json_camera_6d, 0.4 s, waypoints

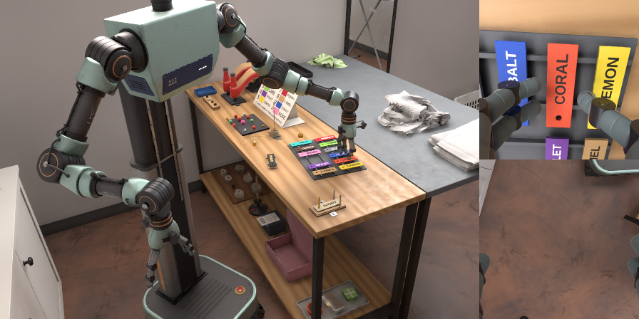R -190 289 1160, 7 85 52, 60 -45 66, 126, tips 0 -75 146, 12 74 147, -12 74 147. L 449 -27 1788, 7 85 51, 25 48 -84, 33, tips 0 26 146, 12 -25 147, -12 -24 146. Base. Camera 976, -7 -85 -51
{"right": {"position": [-0.190, 0.289, 1.160], "rotation": [-0.794, -0.267, 0.546, 0.604, -0.447, 0.660], "gripper": 0.126, "thumb": [0.000, -0.075, 0.146], "index": [0.012, 0.074, 0.147], "middle": [-0.012, 0.074, 0.147]}, "left": {"position": [0.449, -0.027, 1.788], "rotation": [0.965, -0.189, 0.183, 0.254, 0.484, -0.838], "gripper": 0.033, "thumb": [0.000, 0.026, 0.146], "index": [0.012, -0.025, 0.147], "middle": [-0.012, -0.024, 0.146]}, "base": [0.000, 0.000, 0.000]}

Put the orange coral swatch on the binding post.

{"right": {"position": [-0.190, 0.288, 1.160], "rotation": [-0.794, -0.267, 0.545, 0.604, -0.447, 0.660], "gripper": 0.126, "thumb": [0.000, -0.075, 0.146], "index": [0.012, 0.074, 0.147], "middle": [-0.012, 0.074, 0.147]}, "left": {"position": [0.450, -0.010, 1.796], "rotation": [0.965, -0.189, 0.184, 0.254, 0.484, -0.837], "gripper": 0.033, "thumb": [0.000, 0.026, 0.146], "index": [0.012, -0.024, 0.147], "middle": [-0.012, -0.024, 0.146]}, "base": [0.000, 0.000, 0.000]}
